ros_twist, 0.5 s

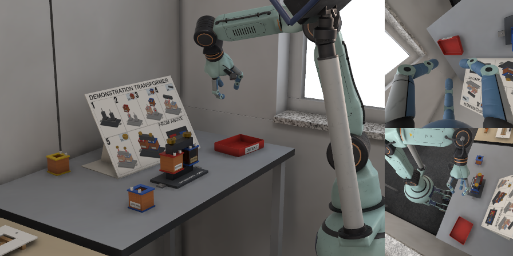R 411 -80 281, 2 -58 -81, 89 37 -25, 49, tips 0 -32 147, 28 16 147, -28 16 147. Base. Camera -474 1721 717, 47 -84 -28, -87 -49 -1

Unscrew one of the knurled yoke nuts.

twist: {linear: {x: 0.047, y: 0.082, z: -0.019}, angular: {x: 0.40, y: -0.39, z: -0.82}}
gripper: {position: 0.049}
thumb: {thumb_x: 0.000, thumb_y: 0.000, thumb_z: 0.000}
index: {index_x: 0.000, index_y: 0.000, index_z: 0.000}
middle: {middle_x: 0.000, middle_y: 0.000, middle_z: 0.000}
cmd_vel: {linear: {x: 0.000, y: 0.000}, angular: {z: 0.000}}
